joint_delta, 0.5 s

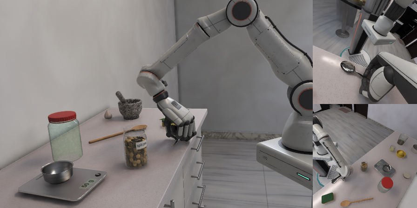R joints 41 30 98 -31 97 161, 383 -332 -1, 2 -18 -98, -65 74 -15, 0, tips 24 52 155, 26 78 157, 9 61 105, -14 57 93, -31 56 84. Torso joints 526. Camera 882 684 430, -36 -90 -23, -92 39 -6

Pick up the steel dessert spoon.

R500487496491521490500t502516492i503487492m500500490r500500492l502501494
